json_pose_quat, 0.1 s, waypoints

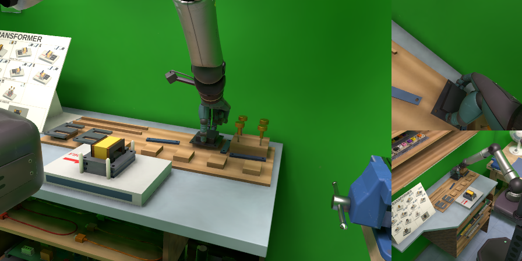R 728 -110 38, 0 0 -100, 100 5 0, 63, tips 15 7 125, 24 85 125, 6 85 125, -10 42 57, -22 42 52. Base. Camera -103 -341 361, 89 29 -34, 33 -94 6
{"arm": {"position": [0.728, -0.110, 0.038], "rotation": [0.001, -0.689, -0.725, 0.000], "gripper": 0.063, "thumb": [0.015, 0.007, 0.125], "index": [0.024, 0.085, 0.125], "middle": [0.006, 0.085, 0.125], "ring": [-0.010, 0.042, 0.057], "little": [-0.022, 0.042, 0.052]}, "base": [0.000, 0.000, 0.000]}

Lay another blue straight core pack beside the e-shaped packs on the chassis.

{"arm": {"position": [0.729, -0.109, 0.031], "rotation": [0.000, -0.689, -0.725, -0.001], "gripper": 0.048, "thumb": [0.016, 0.027, 0.124], "index": [0.023, 0.074, 0.124], "middle": [0.006, 0.075, 0.124], "ring": [-0.011, 0.042, 0.057], "little": [-0.021, 0.041, 0.052]}, "base": [-0.001, -0.001, 0.000]}
